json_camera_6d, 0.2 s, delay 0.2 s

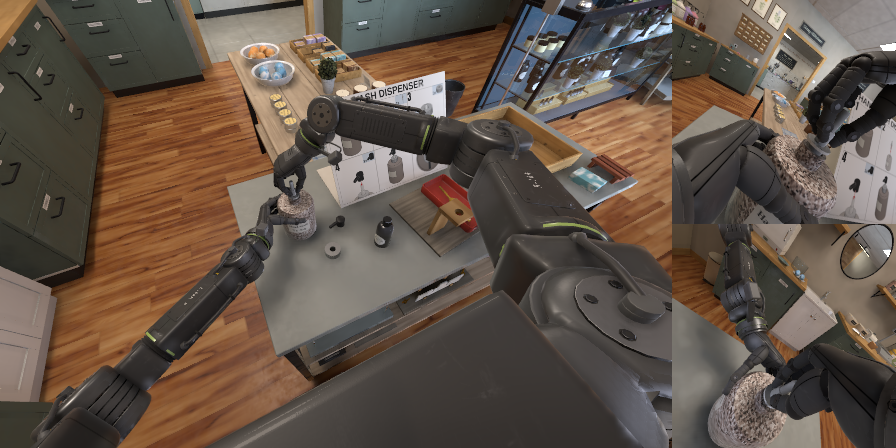R -104 -83 625, 0 59 81, -97 20 -15, 6, tips 13 30 104, 20 48 105, 5 50 104, -8 36 47, -18 35 42. L -116 -44 677, 77 -32 55, 60 65 -47, 81, tips 13 14 101, 18 -89 104, 4 -87 105, -10 -85 103, -23 -83 88. Base. Head -25 54. Camera 1481, 0 -59 -81
{"right": {"position": [-0.104, -0.083, 0.625], "rotation": [0.252, 0.784, -0.568, -0.968, 0.204, -0.148], "gripper": 0.006, "thumb": [0.013, 0.030, 0.104], "index": [0.020, 0.048, 0.105], "middle": [0.005, 0.050, 0.104], "ring": [-0.008, 0.036, 0.047], "little": [-0.018, 0.035, 0.042]}, "left": {"position": [-0.116, -0.044, 0.677], "rotation": [0.211, -0.691, -0.691, 0.599, 0.650, -0.467], "gripper": 0.081, "thumb": [0.013, 0.014, 0.101], "index": [0.018, -0.089, 0.104], "middle": [0.004, -0.087, 0.105], "ring": [-0.010, -0.085, 0.103], "little": [-0.023, -0.083, 0.088]}, "base": [0.000, 0.000, 0.000], "head": [-0.435, 0.943]}

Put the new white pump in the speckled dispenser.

{"right": {"position": [-0.104, -0.079, 0.630], "rotation": [0.252, 0.785, -0.567, -0.968, 0.203, -0.148], "gripper": 0.010, "thumb": [0.013, 0.029, 0.104], "index": [0.020, 0.050, 0.105], "middle": [0.005, 0.052, 0.105], "ring": [-0.008, 0.036, 0.047], "little": [-0.018, 0.035, 0.043]}, "left": {"position": [-0.116, -0.043, 0.678], "rotation": [0.210, -0.692, -0.691, 0.600, 0.649, -0.468], "gripper": 0.074, "thumb": [0.012, 0.003, 0.103], "index": [0.017, -0.080, 0.106], "middle": [0.004, -0.085, 0.105], "ring": [-0.010, -0.084, 0.103], "little": [-0.024, -0.085, 0.088]}, "base": [0.000, 0.000, 0.000], "head": [-0.435, 0.942]}
